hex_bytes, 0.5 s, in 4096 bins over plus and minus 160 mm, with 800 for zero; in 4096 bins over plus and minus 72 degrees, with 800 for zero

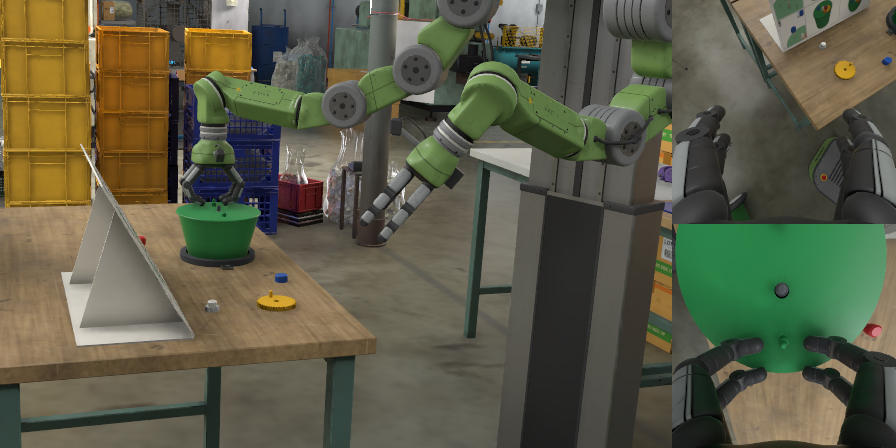R -255 469 2087, 1 100 -4, -94 -1 -33, 39, tips 18 -27 131, 18 27 131, -18 28 130, -18 -27 130. L 94 333 1451, -57 81 11, 24 4 97, 126, tips 18 74 147, 18 -74 147, -18 -74 147, -18 74 147. Base. Camera 572, 1 23 97, 100 -5 0

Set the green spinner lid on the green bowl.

8DB8386C47F37FC7B8B0B8008008008008008008007F680D80081480C800800800800800800000800800800800800800800800800800800800800800800
